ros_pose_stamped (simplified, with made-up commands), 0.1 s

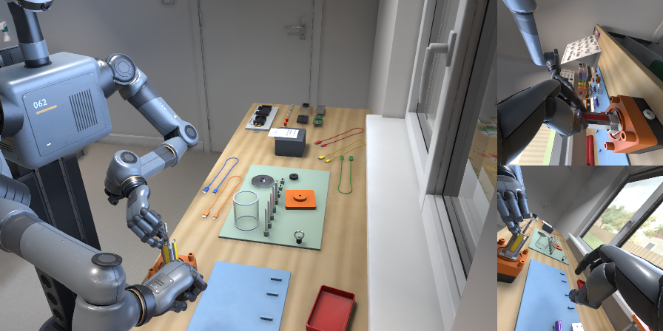R 694 -183 178, 4 49 -87, 8 86 50, 18, tips 17 23 123, 26 70 125, 6 44 75, -13 40 67. L 499 -67 148, 69 16 -70, -47 84 -28, 1, tips 16 -34 123, 25 -58 125, 6 -45 63, -14 -43 57. Base. Camera 1133 -595 797, -50 71 -49, 83 56 -3
right_pose: {position: {x: 0.6936, y: -0.1829, z: 0.1777}, orientation: {x: 0.045, y: 0.965, z: 0.257, w: 0.008}}
right_gripper: {position: 0.0180}
right_thumb: {thumb_x: 0.0171, thumb_y: 0.0225, thumb_z: 0.1234}
right_index: {index_x: 0.0256, index_y: 0.0702, index_z: 0.1248}
right_middle: {middle_x: 0.0056, middle_y: 0.0437, middle_z: 0.0750}
right_ring: {ring_x: -0.0131, ring_y: 0.0401, ring_z: 0.0666}
left_pose: {position: {x: 0.4994, y: -0.0669, z: 0.1482}, orientation: {x: -0.283, y: 0.879, z: -0.035, w: 0.384}}
left_gripper: {position: 0.0009}
left_thumb: {thumb_x: 0.0165, thumb_y: -0.0344, thumb_z: 0.1233}
left_index: {index_x: 0.0245, index_y: -0.0584, index_z: 0.1247}
left_middle: {middle_x: 0.0056, middle_y: -0.0450, middle_z: 0.0631}
left_ring: {ring_x: -0.0136, ring_y: -0.0429, ring_z: 0.0567}
base: {forward: 0.0000, left: 0.0000, turn_left: 0.000}

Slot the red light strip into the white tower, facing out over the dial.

right_pose: {position: {x: 0.6938, y: -0.1828, z: 0.1776}, orientation: {x: 0.045, y: 0.965, z: 0.257, w: 0.008}}
right_gripper: {position: 0.0179}
right_thumb: {thumb_x: 0.0171, thumb_y: 0.0227, thumb_z: 0.1234}
right_index: {index_x: 0.0256, index_y: 0.0704, index_z: 0.1248}
right_middle: {middle_x: 0.0056, middle_y: 0.0437, middle_z: 0.0756}
right_ring: {ring_x: -0.0131, ring_y: 0.0401, ring_z: 0.0671}
left_pose: {position: {x: 0.4997, y: -0.0669, z: 0.1480}, orientation: {x: -0.282, y: 0.879, z: -0.035, w: 0.383}}
left_gripper: {position: 0.0006}
left_thumb: {thumb_x: 0.0170, thumb_y: -0.0364, thumb_z: 0.1228}
left_index: {index_x: 0.0240, index_y: -0.0564, index_z: 0.1242}
left_middle: {middle_x: 0.0056, middle_y: -0.0451, middle_z: 0.0632}
left_ring: {ring_x: -0.0134, ring_y: -0.0425, ring_z: 0.0567}
base: {forward: 0.0001, left: 0.0000, turn_left: 0.000}
